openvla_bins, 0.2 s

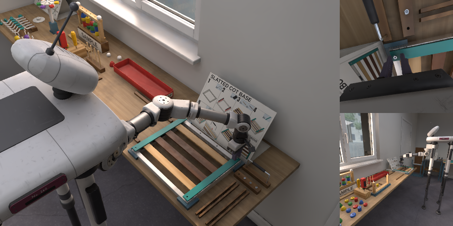R 320 207 1612, 1 74 68, -75 45 -49, 22. Base. Camera 1310, 0 -73 -68

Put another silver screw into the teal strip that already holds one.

121 134 109 130 128 126 50 128 128 128
